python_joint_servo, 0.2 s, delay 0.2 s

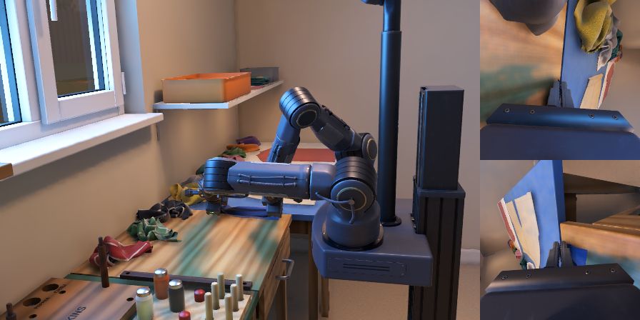R joints -63 77 -49 124 -19 33 48, 326 -245 783, 0 -77 -64, 0 64 -77, 4. L joints -1 89 48 67 -54 22 -129, 558 -240 783, 17 -76 -63, 0 -64 77, 3. Torso joints 466. Base. Camera 41 1355 1353, 25 -94 -23, -97 -25 -4
right.servo_j([-1.102, 1.344, -0.852, 2.159, -0.331, 0.576, 0.830])
right.gripper.move(0.004)
left.servo_j([-0.020, 1.546, 0.838, 1.174, -0.948, 0.383, -2.252])
left.gripper.move(0.003)
torso.move(0.466)
base.move(0.000, 0.000, 0.000)

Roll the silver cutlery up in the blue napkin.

right.servo_j([-1.105, 1.343, -0.850, 2.156, -0.329, 0.582, 0.831])
left.servo_j([-0.025, 1.537, 0.825, 1.181, -0.951, 0.374, -2.237])
left.gripper.move(0.004)
